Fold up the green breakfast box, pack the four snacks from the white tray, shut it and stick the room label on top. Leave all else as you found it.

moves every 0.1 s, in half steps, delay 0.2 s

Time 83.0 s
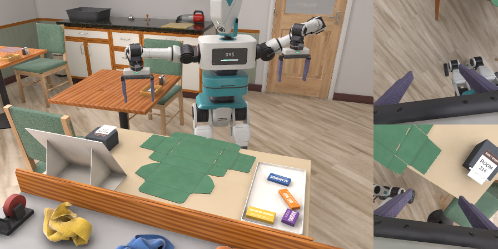C527 R436666643500600500400500492128e421620713 L640649671500600500400500492128e684587732

hold
R500494500 L500494500
R500480500e500482500 L500480500e500482500
R500466500e500464500 L500466500e500464500
R500460500e500458500 L500460500e500458500
R500466500e500464500 L500466500e502464500
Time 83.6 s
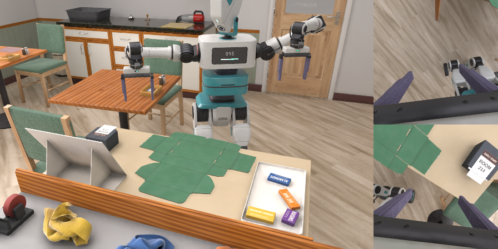C527 R436663643500600500400500492128e421618713 L640646671500600500400500492128e684585732

R500480500e500476500 L500480500e502476500
hold
hold
hold
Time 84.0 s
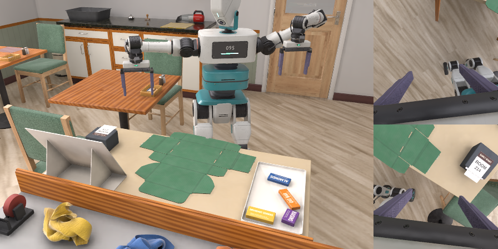C527 R436657643500600500400500492128e421611713 L640640671500600500400500492128e684577732

hold
hold
L502500500500498500500
L504500500500496500500
L506502500498490502500
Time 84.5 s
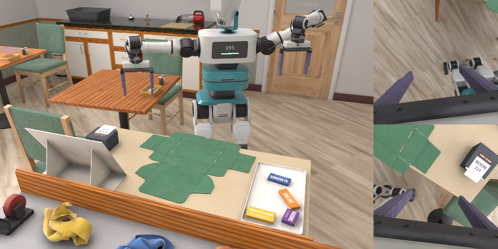C527 R436657643500600500400500492128e421611713 L640640671500600500400500492128e684577732

L510504503498484504500
L514504503498480506500e507514519
L516508505498476506500e508516523
L516510505497472508500e510522525
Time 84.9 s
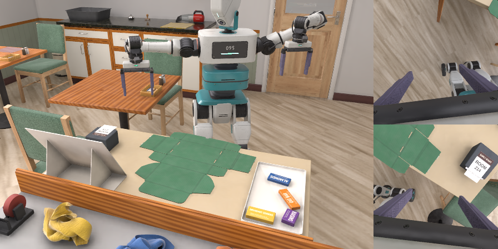C527 R436657643500600500400500492128e421611713 L642640671498600499402498482128e686580733

L514512505499470510500e512528523
L514514505499466512500e514536523
L510518505499462512500e516540523
L506522502501462514500e515542519
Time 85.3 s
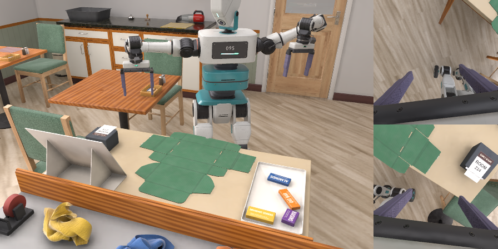C527 R436657643500600500400500492128e421611713 L645643672491600496408490461128e688585739

L500526500503462516500e515548515
L492528497503462518500e515558511
L482528497505462518500e514558505
L474528494507464519500e511556493
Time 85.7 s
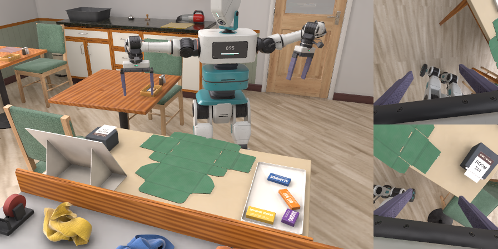C527 R436657643500600500400500492128e421611713 L646648673481598493426481436128e692595743

L467530492509468519500e511560487
L457528491511470521500e510560479
R500500500 L449526488511472519500e504558468
L441522486513474517500e503558454
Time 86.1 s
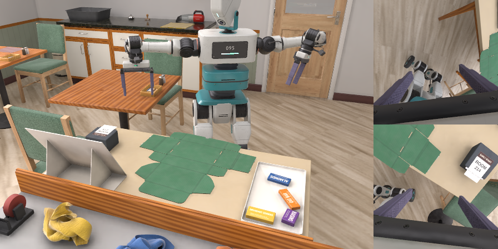C527 R436657643500600500400500492128e421611713 L639654671468594491449475417128e694608742

L435520485513478513500e500544446
L431516487513482509500e494532439
L428514491516482507500e491524435
L428512495516484505500e487514433
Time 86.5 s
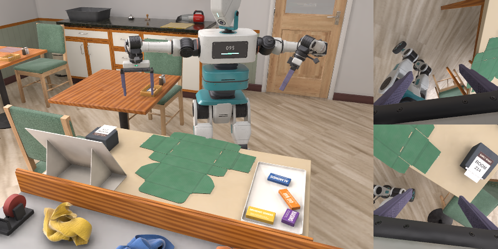C527 R436657643500600500400500492128e421611713 L626659668459591494468479407128e695620733

L434510497512488499500e487504435
L438508500512488495500e483494433
L444508502511488491500e481488432
L454510505509488489500e478480438
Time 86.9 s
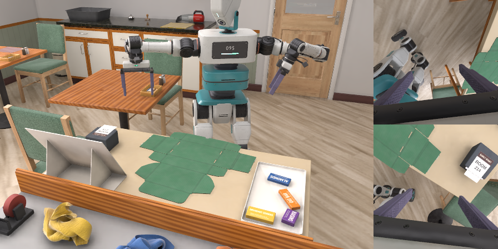C527 R436657643500600500400500492128e421611713 L611662667459591499479490403128e692624717

L462510503507488484500e476472440
Re500496500 L470510504505488482500e476462446
Re500500500 L477512506503488482500e475458454
L486512505501488482500e477458462
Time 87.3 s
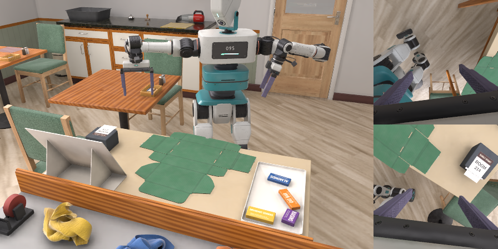C527 R436656643500600500400500492128e421611713 L601664668469595503488499401128e687620702

L494512502499488482500e476456468
L500510500497488482500e474454472
L504508500497488482500e478460476
L506506498497488484500e477464480
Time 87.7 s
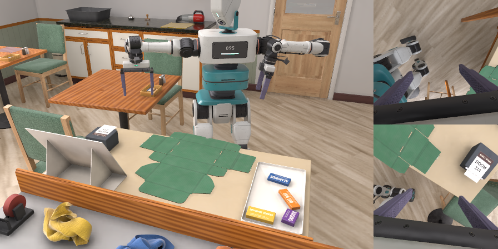C527 R436657643500600500400500492128e421611713 L598667669483599501498500400128e681610693

L508506497497490486500e479466484
L508504497497492488500e485470489
L508504499497492490500e487478491
L506502498497494492500e490486493
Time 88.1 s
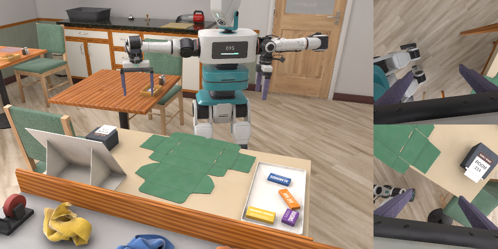C527 R436656643500600500400500492128e421611713 L600668668495600498506498400128e676602689

L504500498
hold
L502500500500500500500
hold
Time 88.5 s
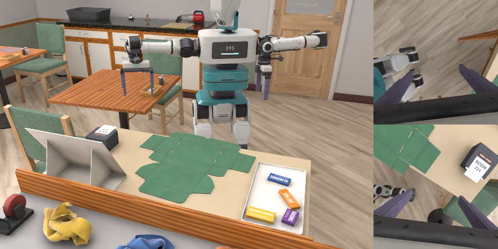C527 R436657643500600500400500492128e421611713 L601669668500600496509496401128e674598687

hold
R530506498500500494492 L478504504
R564512499501500488478 L455508507500500500494e460484465
R592518496501500482500 L433512509e439480450
R613520496502502478464e503494482 L417512512500500500489e422488440
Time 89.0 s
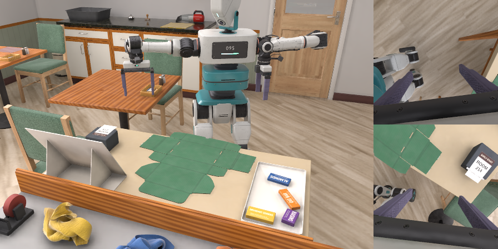C527 R439657643502600500400502492128e421611713 L599669668500600496510496401128e673598686

R623520497502502476500 L413514516
R627520497502500474482 L415514514500500500487
R627516497500500474500 L429512513
R627518497500502474486 L447508510
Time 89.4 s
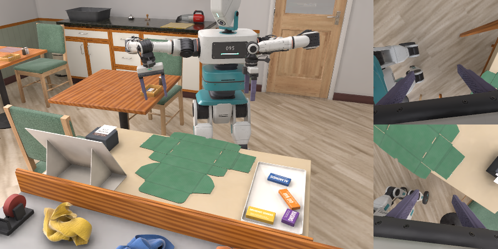C527 R462661642516599501402516493092e422608709 L582672671501600496510496401117e656595673

R629518497502502474500 L472504504
R627516497502502474486
R627516497500502474500 L500500500500500502500
R627516497500502472486
